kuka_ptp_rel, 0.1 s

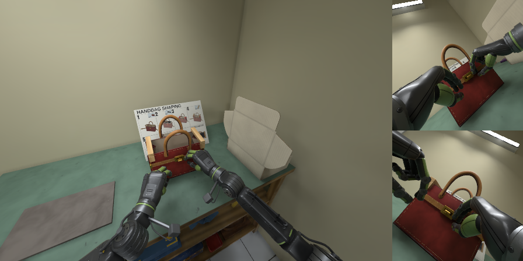R joints 24 27 -36 106 29 -13 7, 556 -22 939, 65 54 -53, 41 34 85, 5, tips 15 36 124, 24 57 125, 7 56 125, -10 40 66, -22 39 59. L joints 19 35 -51 131 -35 -56 65, 472 68 937, 77 -20 -61, -59 14 -79, 6, tips 15 -36 124, 24 -57 125, 6 -57 125, -10 -40 66, -22 -39 59. Torso joints 378. Base. Camera 111 -9 1370, 85 -9 -52, -11 -99 0

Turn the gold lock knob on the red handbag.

R: PTP_REL {A1 -0.07, A2 -0.29, A3 0.31, A4 0.52, A5 -0.24, A6 -0.71, A7 0.05}
R: GRIP(6.6)
L: GRIP(5.8)
